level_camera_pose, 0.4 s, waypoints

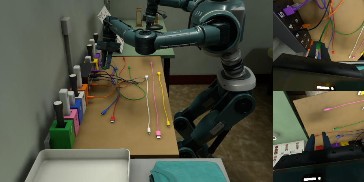R 54 458 1769, -22 98 0, 3 0 -100, 26. L -161 496 1318, -17 94 -30, 88 0 -48, 16. Base. Camera 638, -1 43 90, 100 2 0
R513615692478598500503500400026 L460624580483594470588500452016 B500500500

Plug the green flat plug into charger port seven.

R513614692478598500503501400026 L460624579483594470588501452000 B500496493
